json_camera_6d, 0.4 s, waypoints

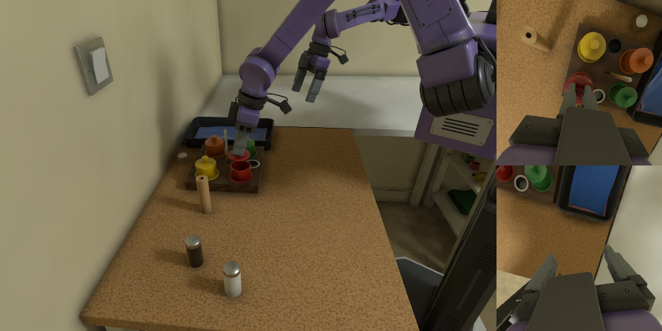R 178 -235 1025, -27 85 44, -31 -51 80, 92. L -24 -46 820, -24 81 54, 3 -55 84, 17. Base. Camera 532, -3 -84 -55
{"right": {"position": [0.178, -0.235, 1.025], "rotation": [-0.910, -0.082, -0.407, -0.311, -0.514, 0.799], "gripper": 0.092}, "left": {"position": [-0.024, -0.046, 0.820], "rotation": [-0.971, -0.215, -0.107, 0.030, -0.548, 0.836], "gripper": 0.017}, "base": [0.000, 0.000, 0.000]}

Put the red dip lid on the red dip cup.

{"right": {"position": [0.178, -0.235, 1.025], "rotation": [-0.910, -0.082, -0.407, -0.312, -0.514, 0.799], "gripper": 0.092}, "left": {"position": [-0.022, -0.034, 0.837], "rotation": [-0.971, -0.215, -0.107, 0.030, -0.551, 0.834], "gripper": 0.014}, "base": [0.000, 0.000, -0.001]}
